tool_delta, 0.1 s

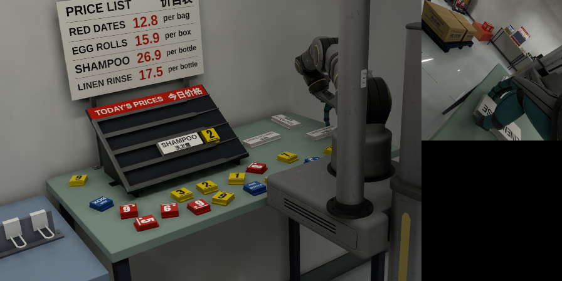R 355 554 1592, 2 100 -2, 55 -3 -83, 44, tips 13 11 104, 18 67 105, 4 68 105. Base. Camera 574, -2 34 94, 100 7 0

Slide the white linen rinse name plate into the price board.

R499499504500500500492t500504500i500495500m500495500 B500500500
